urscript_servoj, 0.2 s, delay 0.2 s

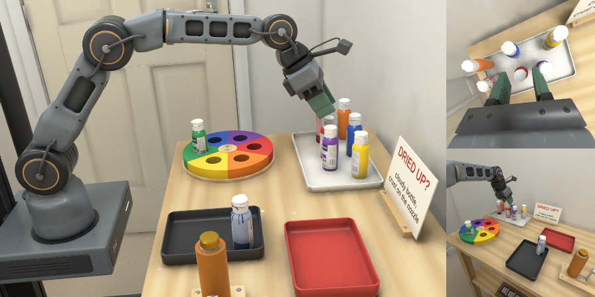R joints -2 30 68 -10 53 -160, 680 1 130, 49 -11 -86, -23 -97 0, 41. Torso joints 289. Base. Camera 474 -928 492, -2 90 -43, 100 -2 -9
servoj([-0.0411, 0.5313, 1.1838, -0.1684, 0.9190, -2.7979])
rq_move(143)
set_torso([0.289])
set_base([0.000, 0.000, 0.0000])

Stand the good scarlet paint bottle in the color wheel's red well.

servoj([-0.0415, 0.5801, 1.2174, -0.1808, 0.8376, -2.7785])
